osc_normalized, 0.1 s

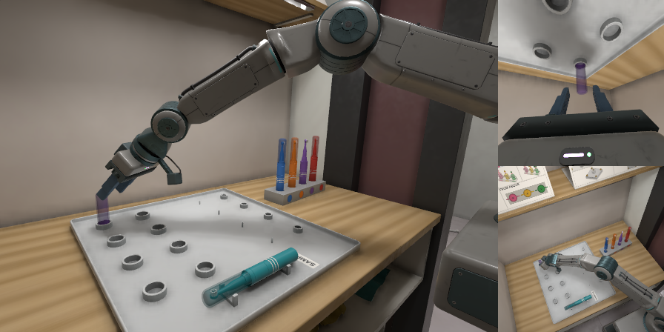R 733 481 98, 57 40 -72, -58 82 0, 45. Base. Camera 102 627 284, 73 -65 -21, -66 -75 3

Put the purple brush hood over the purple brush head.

[0.032, 0.025, -0.044, 0.000, 0.000, 0.000, 0.19, 0.000, 0.000, 0.000]
